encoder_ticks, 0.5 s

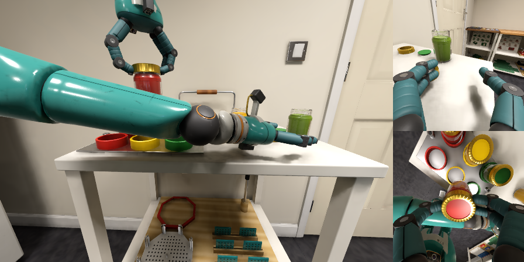R joints 132 45 -75 86 107 -98 138, 513 -23 978, 0 -1 -100, 40 -92 1, 48, tips 0 -34 135, 12 30 131, -12 33 131. L joints 104 17 -89 87 130 9 35, 402 -338 841, 2 -99 -16, -100 -2 -1, 78, tips 0 48 145, 12 -46 147, -12 -47 146. Torso joints 356. Base. Camera 180 -30 927, 92 -31 -25, -32 -95 0
3556,2561,1192,3026,3269,931,3623,48,0,-34,135,12,30,131,-12,33,131,3234,2239,1039,3043,3530,2148,2451,78,0,48,145,12,-46,147,-12,-47,146,356,0,0,2048

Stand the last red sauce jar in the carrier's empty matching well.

3536,2361,1170,2809,3203,969,3552,33,0,-7,122,12,14,126,-12,11,123,3235,2238,1038,3042,3530,2149,2451,78,0,49,145,12,-47,147,-12,-47,147,356,0,0,2048
